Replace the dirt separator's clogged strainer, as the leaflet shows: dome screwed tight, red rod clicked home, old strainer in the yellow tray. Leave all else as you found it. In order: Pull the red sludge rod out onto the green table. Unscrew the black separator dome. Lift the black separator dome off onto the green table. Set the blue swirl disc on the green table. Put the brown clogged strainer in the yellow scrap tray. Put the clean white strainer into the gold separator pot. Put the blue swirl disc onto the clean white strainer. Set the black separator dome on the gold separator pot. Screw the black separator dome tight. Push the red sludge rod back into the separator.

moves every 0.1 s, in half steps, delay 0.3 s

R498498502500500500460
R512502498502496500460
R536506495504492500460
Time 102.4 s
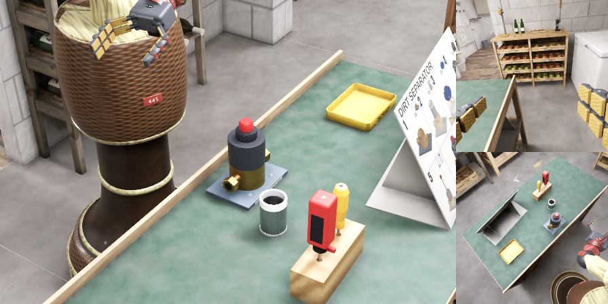C535 R433699626453529417414504551132e425596733

R566512491508486498500
R590520490510480498460
R602522488512476498460
R606524488512474498460
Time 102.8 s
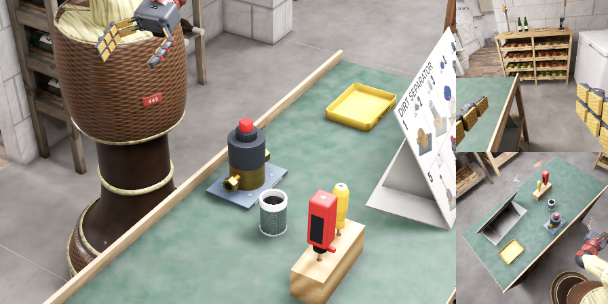C535 R438701626456531416412503548125e427596732

R606522486512474496460
R604522488514474498461
R604522488514474498500
R606522486512474496500
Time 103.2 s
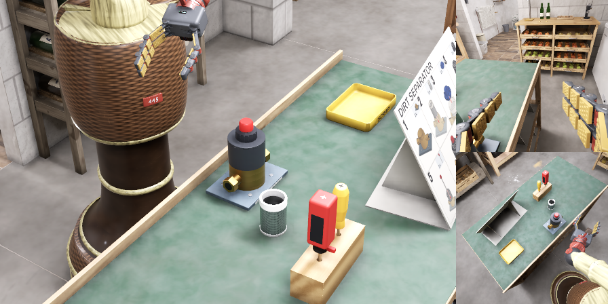C535 R460706623470538413406501533092e433597728

R606522486512474496500
R604522488514474498500
R588518490512476498500
R566512491508482496500
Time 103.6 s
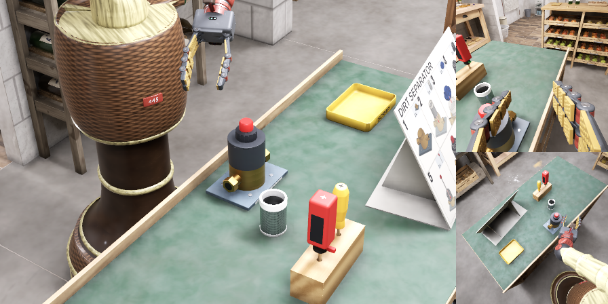C535 R483711620485547413401499516062e440598724

R538506497504488496500
R516498500502494498500
hold
hold
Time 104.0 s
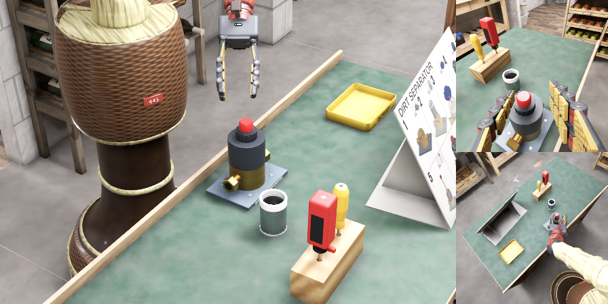C535 R500716618498553415400500503056e447600720

hold
hold
R496496500
R494494500
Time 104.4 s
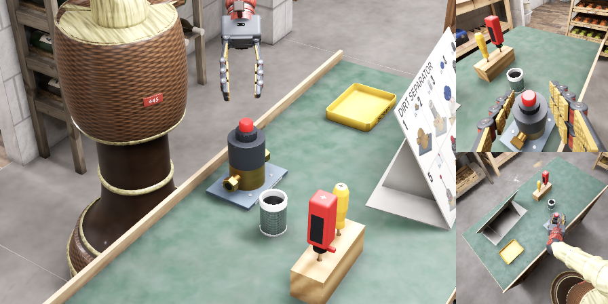C535 R501716618499554416400500501056e447600719

hold
hold
hold
R502516488
R509536474500500500486
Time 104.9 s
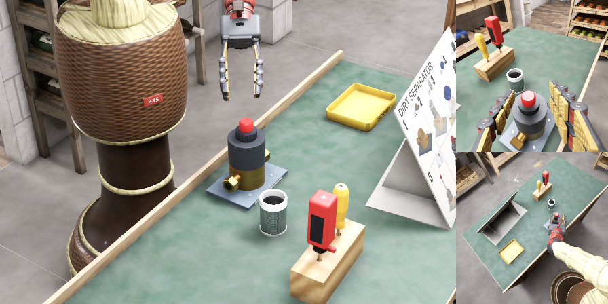C535 R501715618499554416400500501056e447600720

R507548464
R503542464
R499530472
R496520482
R494508490
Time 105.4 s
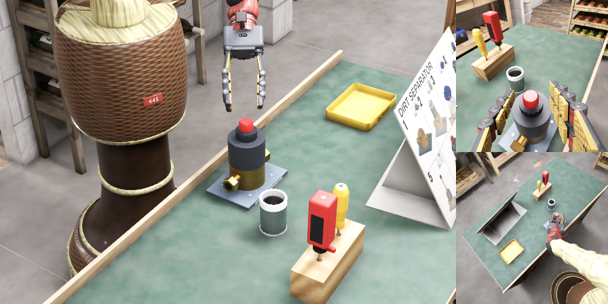C535 R502722613499554416400500501056e451605715

hold
hold
R498496502500500500474
hold
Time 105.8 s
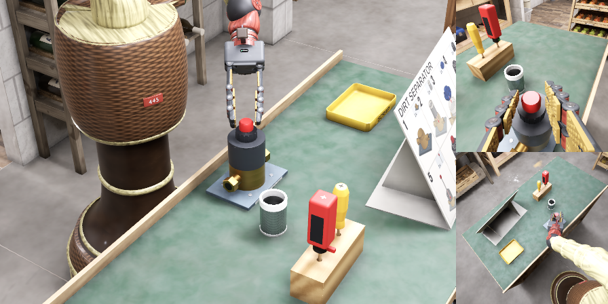C535 R503728608499554416400500501042e454609710

hold
hold
hold
hold
hold
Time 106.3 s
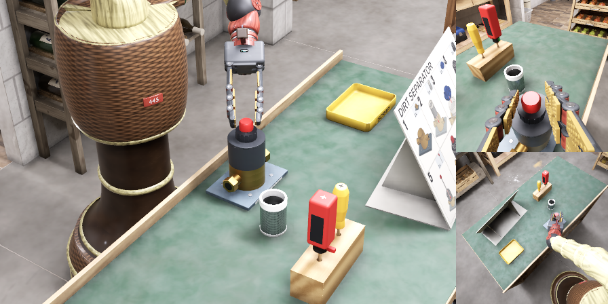C535 R503727608499554416400500501040e454609710

hold
hold
hold
R496488500
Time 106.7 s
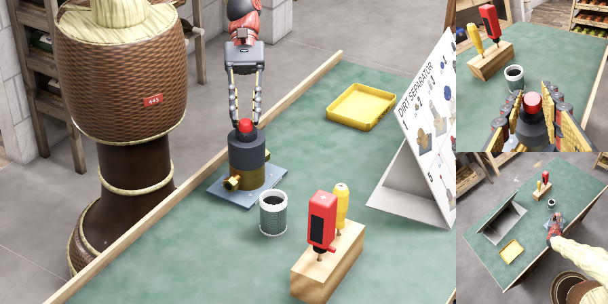C535 R503727608499554416400500501031e454609710

R496474500
R496448500
R496426502
R496402502
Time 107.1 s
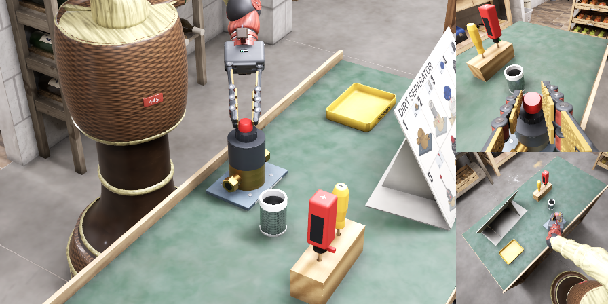C535 R503727608499554416400500501030e453608711

R498388502
R498382500
R496382498
R494384494502506494500
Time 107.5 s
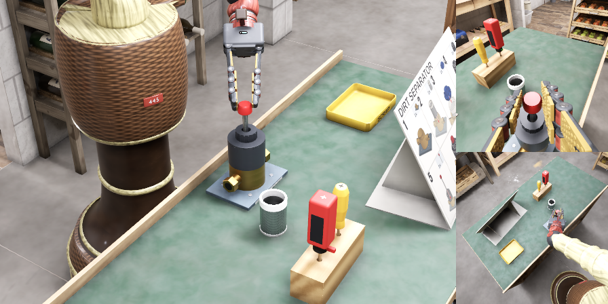C535 R503713608499554416400500501030e448600715

R490388490506512488500
R488398482510518482500
R485410476512524478500
R479424470513528476500
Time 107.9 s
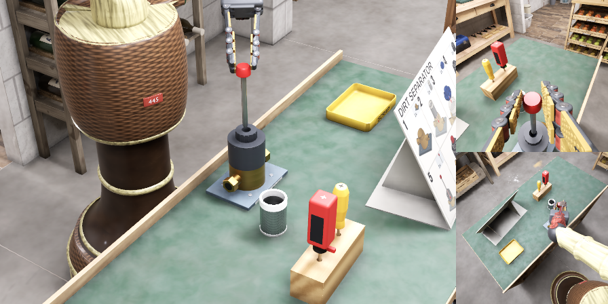C535 R502690608499555416400501502030e440590723

R475434463513528476500
R469448455513528474500
R463462447513526474500
R457480439513526476500
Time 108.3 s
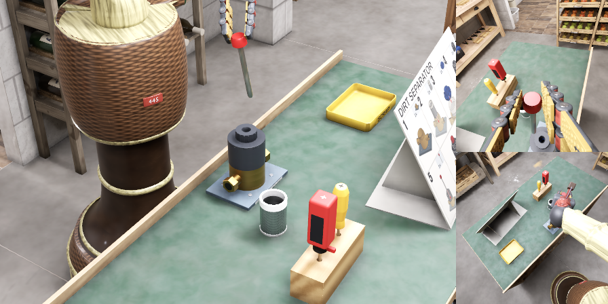C535 R500671603495562422403515519030e436583724

R454490431513526476500
R454498431513528474500
R455504435511528474500
R459514443511526476500
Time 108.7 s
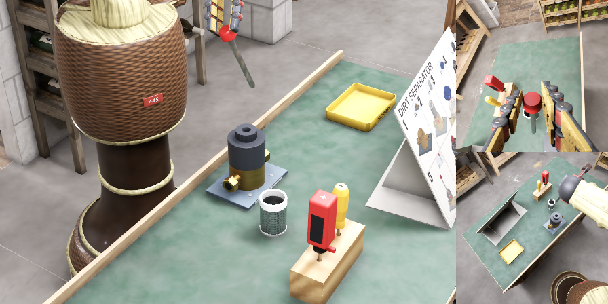C535 R493664593492571430413529539030e436582719

R465522451513526476500
R471534459513526474500
R477546465513526474500
R481558476513526476500
